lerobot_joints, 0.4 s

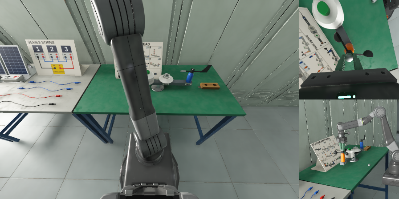R joints -27 28 72 0 79 140, 543 171 195, 0 0 -100, -92 40 0, 24. Torso joints 350. Base. Head 0 50. Camera -92 1 588, 64 0 -77, 0 -100 0
{"j1.pos": -26.7, "j2.pos": 28.5, "j3.pos": 71.8, "j4.pos": 0.2, "j5.pos": 79.5, "j6.pos": 140.4, "grip.pos": 22, "t1.pos": 350.3, "forward.pos": 0.0, "left.pos": 0.0, "turn_left.pos": 0.0, "pan.pos": 0.0, "tilt.pos": 49.9}

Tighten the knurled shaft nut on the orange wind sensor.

{"j1.pos": -26.7, "j2.pos": 28.5, "j3.pos": 71.9, "j4.pos": 0.2, "j5.pos": 79.5, "j6.pos": 140.4, "grip.pos": 33, "t1.pos": 350.3, "forward.pos": 0.0, "left.pos": 0.0, "turn_left.pos": 0.0, "pan.pos": 0.0, "tilt.pos": 49.9}
